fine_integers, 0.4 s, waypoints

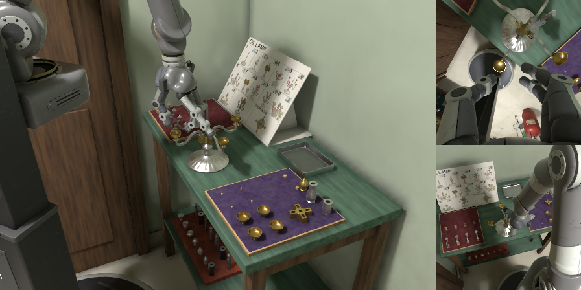R 338 -216 185, 0 0 -100, -2 -100 0, 47, tips 0 -36 176, 30 33 178, 0 34 178, -30 124 157. Base. Camera -516 -772 712, 77 38 -51, 44 -90 -1
33827,-21592,18520,31378,-362,-8,4663,0,-3618,17628,3034,3324,17824,0,3375,17774,-3034,12439,15711,0,0,0

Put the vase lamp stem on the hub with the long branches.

31153,-37832,19194,30598,7240,16,4637,0,-3614,17622,3034,3337,17818,0,3352,17772,-3034,12416,15723,27,-2,-3
